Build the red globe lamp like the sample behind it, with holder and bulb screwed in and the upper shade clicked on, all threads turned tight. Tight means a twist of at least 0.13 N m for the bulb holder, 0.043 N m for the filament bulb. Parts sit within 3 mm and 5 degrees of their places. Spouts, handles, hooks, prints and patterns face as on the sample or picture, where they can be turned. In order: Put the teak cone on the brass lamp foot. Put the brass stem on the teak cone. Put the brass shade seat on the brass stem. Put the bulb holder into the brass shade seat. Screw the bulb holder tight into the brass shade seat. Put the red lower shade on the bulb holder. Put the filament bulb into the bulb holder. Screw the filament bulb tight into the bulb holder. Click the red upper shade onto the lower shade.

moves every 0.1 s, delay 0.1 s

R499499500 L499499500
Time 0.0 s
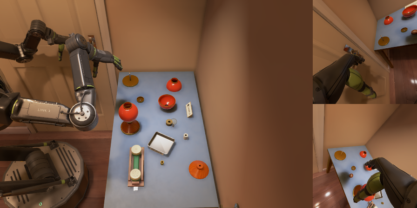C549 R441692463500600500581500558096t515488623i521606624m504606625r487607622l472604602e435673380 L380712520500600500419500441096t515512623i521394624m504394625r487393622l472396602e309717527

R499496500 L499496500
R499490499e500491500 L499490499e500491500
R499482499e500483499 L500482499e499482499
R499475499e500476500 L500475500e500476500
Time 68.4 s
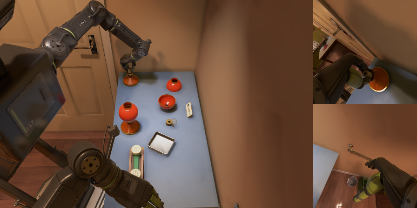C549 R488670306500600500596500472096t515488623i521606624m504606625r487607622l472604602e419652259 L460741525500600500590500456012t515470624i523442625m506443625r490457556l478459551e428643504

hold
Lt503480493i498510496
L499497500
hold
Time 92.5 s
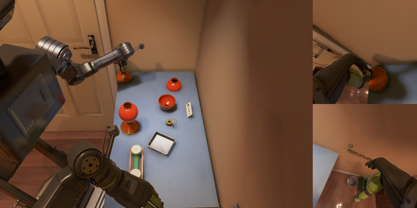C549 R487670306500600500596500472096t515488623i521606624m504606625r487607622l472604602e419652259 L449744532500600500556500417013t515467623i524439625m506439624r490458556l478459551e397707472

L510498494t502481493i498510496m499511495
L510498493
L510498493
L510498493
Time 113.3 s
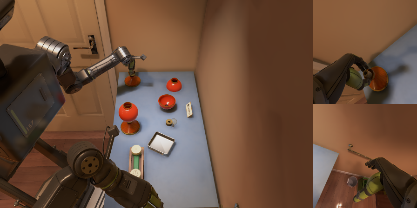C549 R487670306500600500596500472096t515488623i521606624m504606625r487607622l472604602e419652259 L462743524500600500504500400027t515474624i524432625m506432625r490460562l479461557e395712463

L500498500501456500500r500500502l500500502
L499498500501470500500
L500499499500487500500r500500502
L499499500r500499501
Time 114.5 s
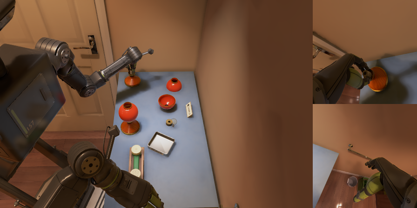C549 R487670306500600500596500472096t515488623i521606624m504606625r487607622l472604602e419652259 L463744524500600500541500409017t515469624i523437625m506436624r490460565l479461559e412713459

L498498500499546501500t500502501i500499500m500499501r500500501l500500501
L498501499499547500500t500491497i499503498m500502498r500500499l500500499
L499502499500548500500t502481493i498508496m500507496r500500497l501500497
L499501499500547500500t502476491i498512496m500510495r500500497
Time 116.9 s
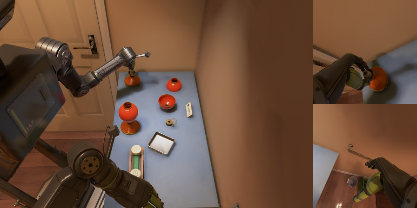C549 R487670306500600500596500472096t515488623i521606624m504606625r487607622l472604602e419652259 L463744524501600500529500404026t515474624i524433625m507433625r490460562l479461556e404714459

L499498500501475501500r500500502l500500502
Lr500500502
L499499500500499500500l500500502
hold
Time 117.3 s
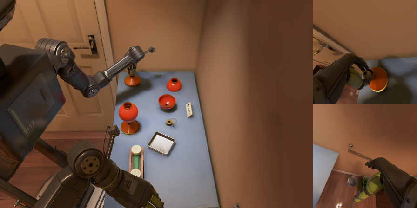C549 R487670306500600500596500472096t515488623i521606624m504606625r487607622l472604602e419652259 L463743524500600501556501417026t515474625i524433625m507433626r490460566l478461558e416713459

L499499499t500494500i500504500m500505500
L499499499500506500500i500510500m500506500
L499499499500514500500t500494500i500510500m500506500
L499499500499527500500i500505500m500506500
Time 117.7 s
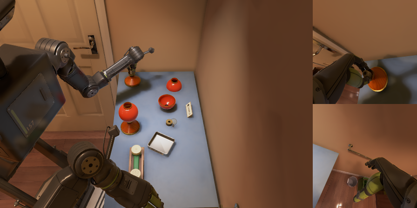C549 R488670306500600500596500472096t515488623i521606624m504606625r487607622l472604602e419652259 L463744524500600500551500414017t515470625i524438626m507437626r490460566l478461559e415713458

L498499499499540500500t501495499i499502499m500502499
L498500499499545500500t502485495i498506498m499506497r500500498l501500499
L499502499500547501500t502476491i498510496m499509495r500500497l501500497
L499502499500547500500t502474490i498513495m499511495
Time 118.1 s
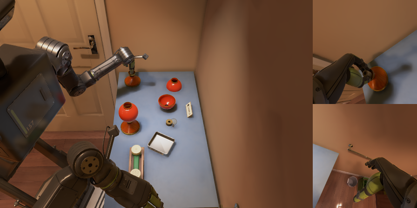C549 R487670306500600500596500472096t515488623i521606624m504606625r487607622l472604602e419652259 L463744524500600500495500400013t516468625i524440626m506439625r490460565l479461559e399713460

L498502499499547500500i498514495m500511495r500500497
L498503500499546500500t501475490i497513495m500512495r500500497l501500498
L498503500499536500500l501499498
L498503500499523500500r500500497l500499498
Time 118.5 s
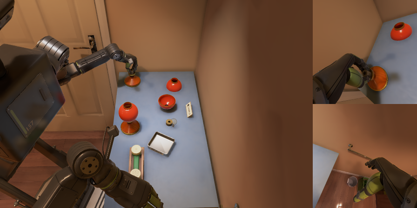C549 R487670306500600500596500472096t515488623i521606624m504606625r487607622l472604602e419652259 L463744524500600501434500425012t516467624i524441625m506439625r490460562l479461555e381705469

L499503500499515500500r500500497l500500498
L499503500499513501500
L498503500500513501500r500499497l500500498
L498503500500512500500
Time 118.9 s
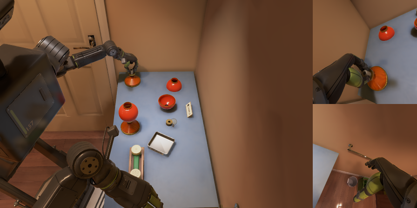C549 R487670306500600500596500472096t515488623i521606624m504606625r487607622l472604602e419652259 L463744524500600500418500443012t515467624i524441625m506439625r491460559l479460553e375699475

L499503500499509500500
hold
Lr499499499l500499499
hold
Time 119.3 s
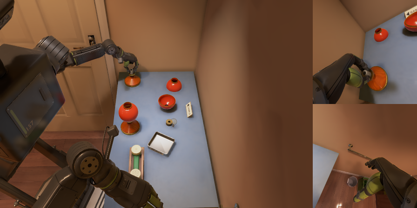C549 R487670306500600500596500472096t515488623i521606624m504606625r487607622l472604602e419652259 L463744524501600501412501453012t515467624i524441625m506439625r490458557l478459551e374695478

Lt501478491i498511496m499511495
L499501500500499501500t500490497i499505498m500505498
L499499500500497501500t500501500i500499500m500499500r501501501l500501501
L499498500499491500500t500503500i500497500m500497500
L499498500500484500500t500504500i500496500m500496500
L499499500501471500500t500506500i500493500m500494500r500501502l501501502
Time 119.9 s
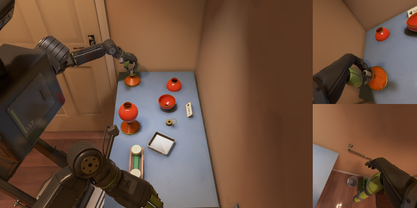C549 R487670306500600500596500472096t515488623i521606624m504606625r487607622l472604602e419652259 L462743524500600500415500448016t515469624i524439625m506437625r491459557l478460552e374697477

L500499499501456500500i499493500r499501504l501501504
L501498499500447499500i499496500m500498500l500501503
L501498500501446499500t500501500r499499505l500499504
L501498500501446500500r500500504l500500503
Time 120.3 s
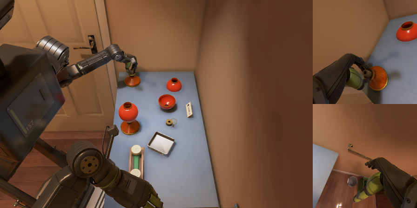C549 R487670306500600500596500472096t515488623i521606624m504606625r487607622l472604602e419652259 L462744524500600499458500409027t515474624i524432625m506432625r490460561l479461555e385708466

L500498500501446500500r500499503l500499503e558511485
L500499500501450500500r500500502l500500502
L500499500501457500500r500500502
L500498499500472500500
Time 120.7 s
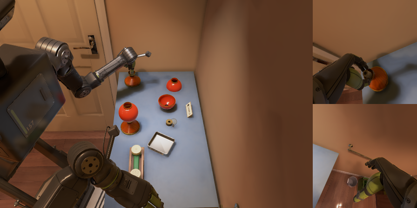C549 R488670306500600500596500472096t515488623i521606624m504606625r487607622l472604602e419652259 L463744524501600500533500406027t515475624i523432625m506432625r490459565l478460558e408714458

L499498500500488501500l501501501
hold
L499499500500500500500
Lt500498500i500502500m500502500
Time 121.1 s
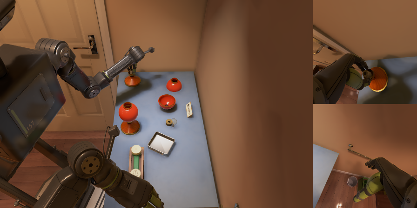C549 R487670306500600500596500472096t515488623i521606624m504606625r487607622l472604602e419652259 L463744524500600500556500417027t515475624i523432625m506432625r490460566l479461560e417713457

L500499499500505500500t500491500i500509500m500508500
L499498499500512500500t501492498i500503499m500503499r500500499l500500499
L498498499500525500500t500495500i500505500m500505500r500500499l500499500
L498499499500537500500t500501500i500505500m500501500r499500500
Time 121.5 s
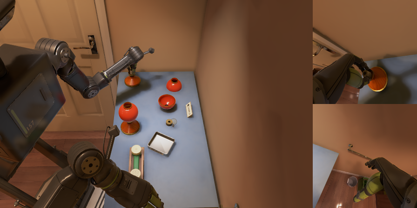C549 R488670306500600500596500472096t515488623i521606624m504606625r487607622l472604602e419652259 L463744524500600500549500413017t515469624i523438625m506437625r490460566l479461560e414714457

L498500500499544500500t499503501i500503501m500499501r500500501
L498501499499547501500t500499500i500501500m500501500
L499502499499547500500t501488497i499503498m500505498r500500499l500500499
L499502499499547500500t502479493i498509496m500510496r500500497l500500497
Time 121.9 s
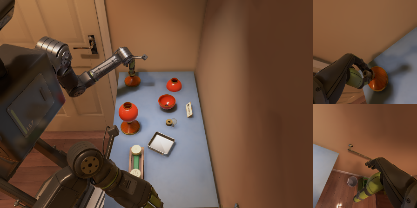C549 R487670306500600500596500472096t515488623i521606624m504606625r487607622l472604602e419652259 L463744524499600500490500400018t515471625i524439626m506437626r490460566l479460560e396713460

L498501499499547500500t501481494
L499502499500546500500t500486496i499507498m500507497r500500497
L499502499499543500500t500487496i499508498m499508497r500500497l501499498
L499502500499531500500t500485495i499509497l501499498
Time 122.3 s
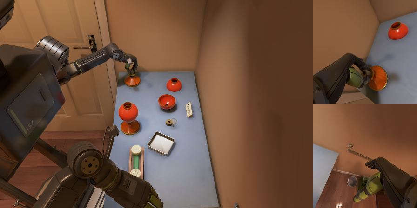C549 R487670306500600500596500472096t515488623i521606624m504606625r487607622l472604602e419652259 L462744524499600500429500430013t516467624i523439625m506439625r490460563l478460557e379703471

L499502500500515499500t501484495m499509496r500500497l501499498
Lt500483494i499510497r500499497l500500498
L499502499t500482494l500500498
Lt500481493m500509496r500499498l500500498
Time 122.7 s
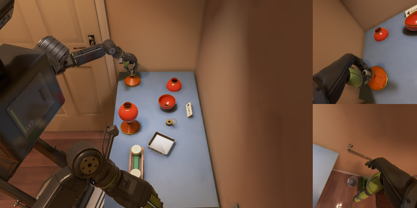C549 R487670306500600500596500472096t515488623i521606624m504606625r487607622l472604602e419652259 L462744524500600501412500453012t517467624i524440625m505440625r490460560l479459555e374697477

L499500499499499500500t500490497i499505498m500505498r500500499l500500499
L499498499499498500500t500501500i499500500m500501500r500501501l500500501
L500496499500494500500t500503500i499498500m500498500
L500496499501486500500t500504500i500496500m500496500
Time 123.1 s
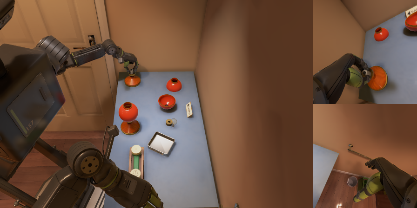C549 R487670306500600500596500472096t515488623i521606624m504606625r487607622l472604602e419652259 L462744524500600500413500451013t516467624i524439625m505439625r490459558l478459553e374697477

L499497499501473500500t500504500i500495500m500495500
L499498499501459500500i500496500
L500498500501449499500i500497500r500500502l500500502
L501498500501445499500t499502500m501498500
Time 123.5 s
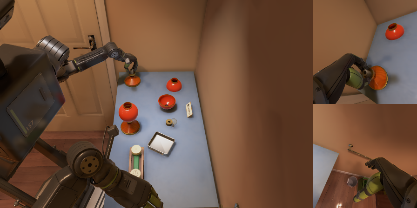C549 R487670306500600500596500472096t515488623i521606624m504606625r487607622l472604602e419652259 L462744524500600500437500422023t516472624i524434625m505434625r490460560l478459554e380705469

L501499500501446500500
L501499500501446500500r500500502l500500502
L500498501501449500500r500500502e556504490
L500498500501455500500r500500502
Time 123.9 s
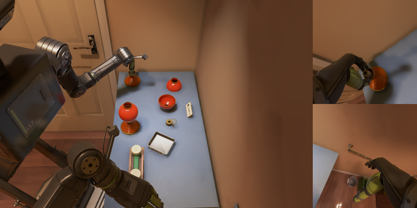C549 R487670306500600500596500472096t515488623i521606624m504606625r487607622l472604602e419652259 L463744524500600500513500401026t515474624i524433625m506432625r490460562l478459556e403714458

L499498500500468500500r500500502
L499499500500486500500r500500503l501502502
hold
Ll501501501
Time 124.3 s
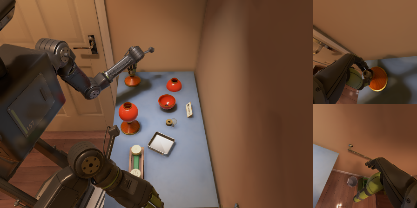C549 R488670306500600500596500472096t515488623i521606624m504606625r487607622l472604602e419652259 L463744524500600500556500417026t515474624i524433625m506432625r490460565l478460558e418714456

Ll500500501
hold
Lt500495500i500506500m500506500
L499499500500506500500t500497500i500502500m500501500
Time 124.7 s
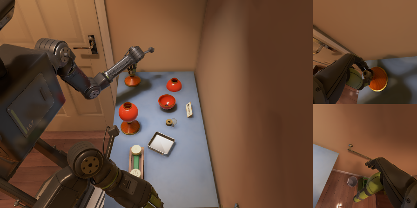C549 R487670306500600500596500472096t515488623i521606624m504606625r487607622l472604602e419652259 L463744524500600500556500417026t515474624i524433625m506432625r490460566l478461560e418714456

L499498500500515500500t500491498i499505499m500505498r500499498l501500498
L499499499499529500500t500497500i500505500m500505500r500499500l501500500
L498499499499540501500t500502500i500504500m500504500
L498499499500546501500t499504501i500503501m500498501r500500501l500500501
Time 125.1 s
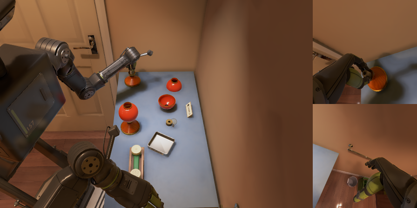C549 R487670306500600500596500472096t515488623i521606624m504606625r487607622l472604602e419652259 L463744524500600500528500404016t516469624i524439625m506438625r490459566l479461559e411715457

L498500499500547500500t499496499i500501499m500501499
L499501499499547500500t501486496i499506497m500506497r500500497l500500498
L499501499499547500500t502477492i498511495m499511495
L499501499499546500500t502477492i498513496m499511496l501500497
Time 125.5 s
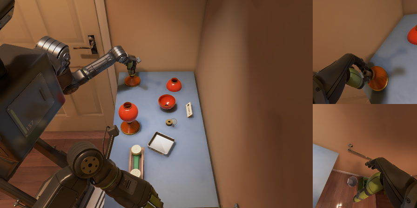C549 R487670306500600500596500472096t515488623i521606624m504606625r487607622l472604602e419652259 L462744524499600500460500409014t515468623i524439625m506439624r490459565l479461559e390712462

L499502499499544500500r500500497l501500497
L499502499499540500500
L499502499499527499500m500509496r500500497l500500498
Lt503479492r500500497l500500498
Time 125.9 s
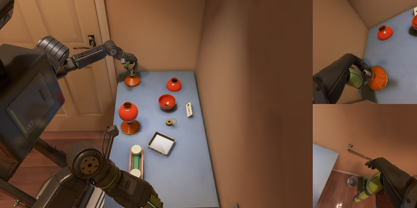C549 R487670306500600500596500472096t515488623i521606624m504606625r487607622l472604602e419652259 L462744524499600501414500448012t514467623i524440625m505440624r490460562l479461556e376700474

hold
L499502499r500500497l500499498
Lt503481494i498510497m500508497l500500498
L499500499t501492498i499504499m500503499r500500499l500500499
L499497499500498501500t500501500i500499500m500499500r500500501l500501501
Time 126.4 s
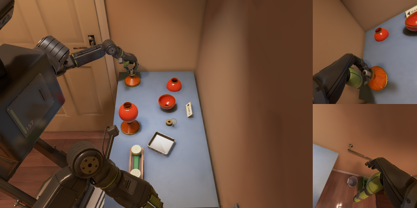C549 R487670306500600500596500472096t515488623i521606624m504606625r487607622l472604602e419652259 L462744524501600500412501452012t514467623i524440625m505440624r491460558l479460553e375698476

L499497499500491501500t500503500i500497500m500497500
L500497499500483500500t500505500i500496500m500496500
L500497499500469499500t500506500i499493500m500495500r500500503l500500503
L500498499501455499500t501504500r500500504l500500503
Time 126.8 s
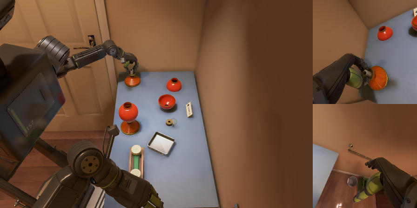C549 R487670306500600500596500472096t515488623i521606624m504606625r487607622l472604602e419652259 L462743524500600500419500441018t514470624i525437626m505437625r491460559l479461554e376700473

L500499499501447500500i499497500r500501503l500500503
L501499500501445500500t501500501m501499501r500500502l500499503
L501498500501445499500r499500502l501500502
L500498500501446500500r499499503
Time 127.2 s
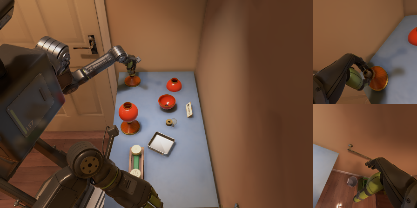C549 R487670306500600500596500472096t515488623i521606624m504606625r487607622l472604602e419652259 L462744524500600500479500402027t515474624i524432626m506433625r491460563l478461557e393713460

L499499500501451500500r500500502l500500501
L500499500501459500500r500500502l500500501e545496498
L500498500500474500500
L499498500
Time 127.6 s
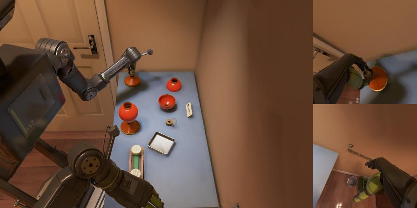C549 R488670306500600500596500472096t515488623i521606624m504606625r487607622l472604602e419652259 L463744524501600500548500412026t515474625i524432626m506433626r490460565l479461559e415714455

L498499500500498501500
hold
hold
L500499500500501500500t500496500i500504500m500504500
